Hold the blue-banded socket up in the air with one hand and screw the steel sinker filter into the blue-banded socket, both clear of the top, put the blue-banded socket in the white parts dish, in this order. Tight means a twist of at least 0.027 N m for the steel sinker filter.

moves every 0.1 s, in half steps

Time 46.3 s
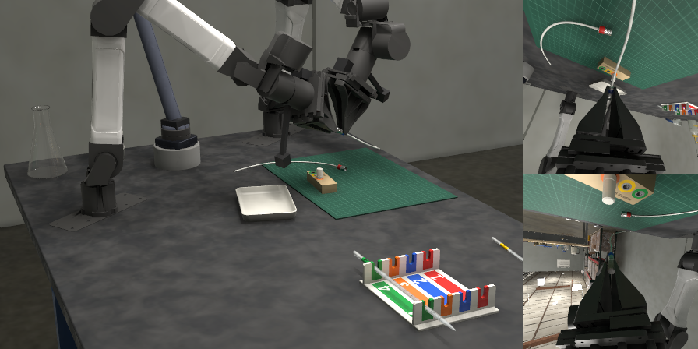C518 R532612672565541564427511567012 L537613674461579453565488425009

R496496501588556591500
R497496500589556589500
R499494501589554589500
R500494500588554588500
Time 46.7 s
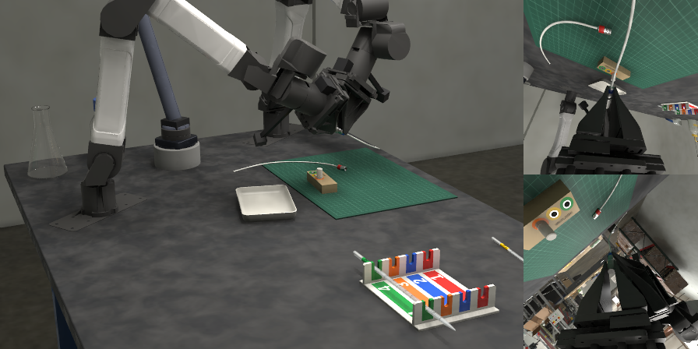C518 R532611672565540564470436571012 L537613674461579453565488425009

R500492500588554588500
R503492500588554588500
R503492500590556588500
R503494500589554586500
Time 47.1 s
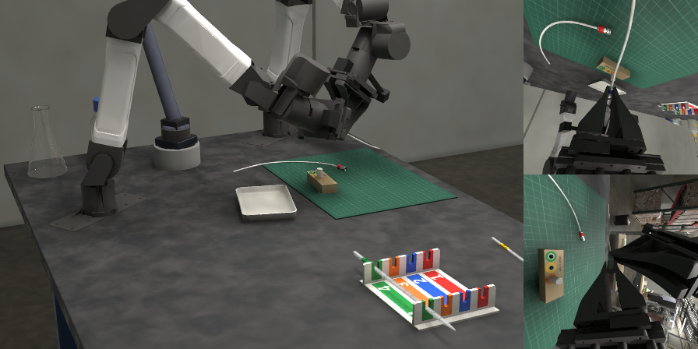C518 R532610672565541564536409522012 L537613674461579453565488425009

R503494500589554586500
R504494501583550581500
R504496501556534554500
R503496500527516524500
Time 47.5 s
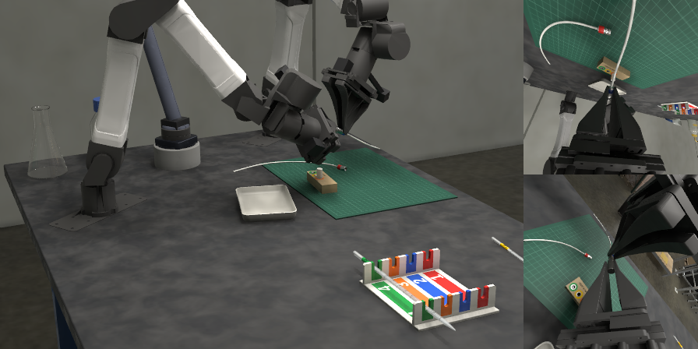C518 R533610672565541564570435470012 L537613674461579453565488425009

hold
hold
R500500500469480466512
R499500499438460435500
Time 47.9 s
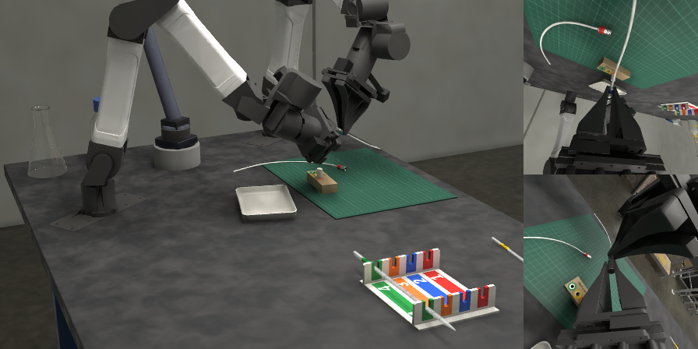C518 R533610672565540564565426481022 L537613674461579453565488425009

R497500500415446415500
R499500501411444411500
R499502501411446411500
R500502500411446411500
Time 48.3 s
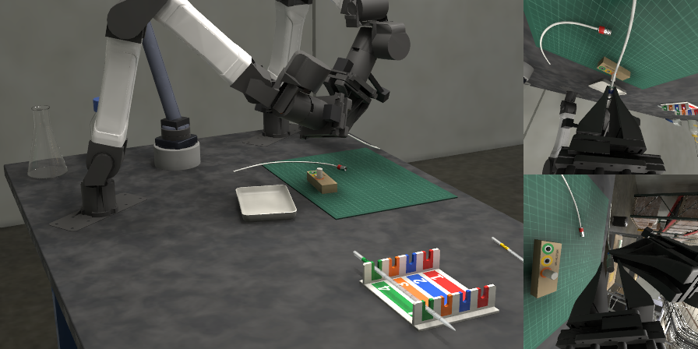C518 R532610672565540564510411545024 L537613674461579453565488425009

R500504500411446411500
R500504500411444411500
R500504497411444411500
R501504496412446412500
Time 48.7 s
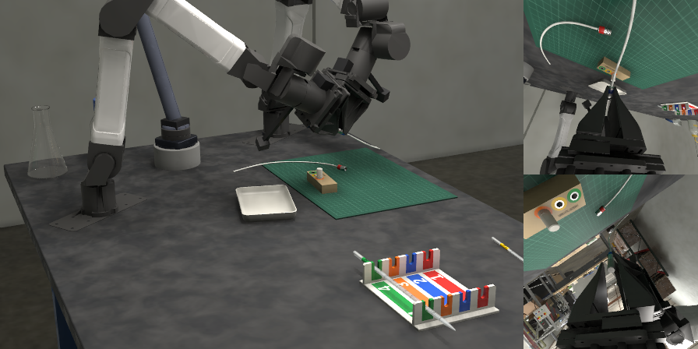C518 R532611672565540564448462577024 L537613674461579453565488425009

R503504497411446411500
R504502499411446411500
R507496499412444409500
R507494499411444408500
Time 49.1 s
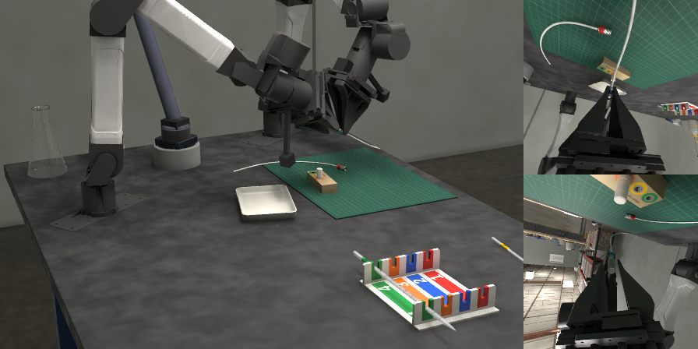C518 R533611672565541564424541551024 L537613674461579453565488425009

R504494499412444409500
R504494499412446409500
R504496499412446409500
R503498497422452419486
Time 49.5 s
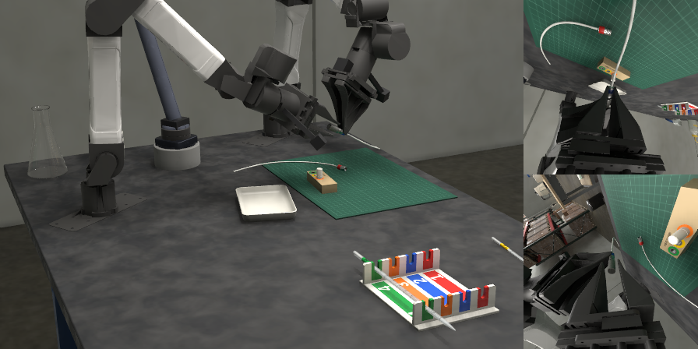C518 R533611671565541564456589488024 L537613674461579453565488425009

R501498499475484475500
R497498503535522535500
R499500501575546575500
R497504500586554589500
